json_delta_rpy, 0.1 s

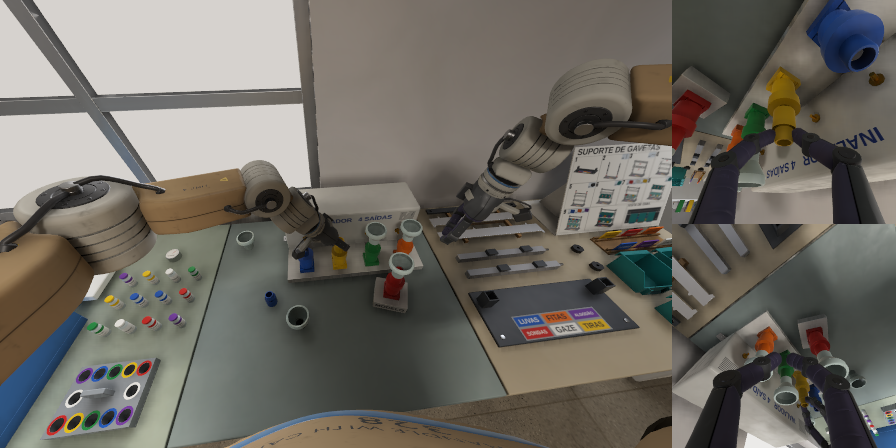R 411 -308 221, 13 18 -98, -81 59 0, 5, tips 0 -11 146, 0 10 147. L 493 -67 133, 34 -42 -84, 78 62 0, 16, tips 0 16 145, 0 -16 146. Base. Head -7 45. Camera 98 -12 610, 69 -8 -72, -12 -99 0

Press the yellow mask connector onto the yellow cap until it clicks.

{"right": {"position": {"x": -0.5, "y": 0.1, "z": 0.2}, "grip": 0.03}, "left": {"position": {"x": -0.3, "y": 0.2, "z": -2.8}, "grip": 0.00, "thumb": {"thumb_x": 0.0, "thumb_y": -1.8, "thumb_z": -0.7}, "index": {"index_x": 0.0, "index_y": 3.0, "index_z": -2.1}}}
